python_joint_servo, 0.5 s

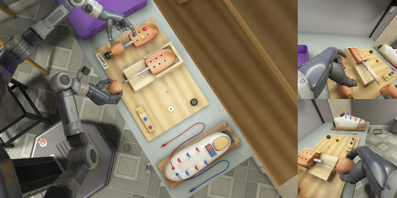R joints -46 37 -26 65 -37 -115 159, 455 85 86, 69 7 -72, 2 -100 -7, 49, tips 16 13 124, 23 76 125, 6 77 125, -10 43 56, -22 41 51. L joints 48 52 -51 53 98 -71 -11, 599 239 132, -15 -80 -58, -98 18 0, 59, tips 15 3 124, 15 -97 125, 6 -44 74, -10 -40 66, -21 -39 60. Torso joints 573. Base. Camera 421 -196 1329, 10 13 -99, 83 -56 1
right.servo_j([-0.811, 0.653, -0.457, 1.140, -0.644, -2.005, 2.778])
right.gripper.move(0.049)
right.move_thumb(0.016, 0.013, 0.124)
right.move_index(0.023, 0.076, 0.125)
right.move_middle(0.006, 0.077, 0.125)
right.move_ring(-0.010, 0.043, 0.056)
right.move_little(-0.022, 0.041, 0.051)
left.servo_j([0.846, 0.904, -0.888, 0.925, 1.710, -1.240, -0.200])
left.gripper.move(0.059)
left.move_thumb(0.015, 0.003, 0.124)
left.move_index(0.015, -0.097, 0.125)
left.move_middle(0.006, -0.044, 0.074)
left.move_ring(-0.010, -0.040, 0.066)
left.move_little(-0.021, -0.039, 0.060)
torso.move(0.573)
base.move(0.000, 0.000, 0.000)

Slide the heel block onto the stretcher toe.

right.servo_j([-0.876, 0.682, -0.360, 1.038, -0.669, -1.985, 2.832])
right.gripper.move(0.034)
right.move_thumb(0.017, 0.043, 0.117)
right.move_index(0.021, 0.061, 0.122)
right.move_middle(0.006, 0.063, 0.121)
right.move_little(-0.021, 0.041, 0.051)
left.servo_j([0.846, 0.903, -0.888, 0.923, 1.710, -1.240, -0.202])
left.move_index(0.016, -0.097, 0.125)
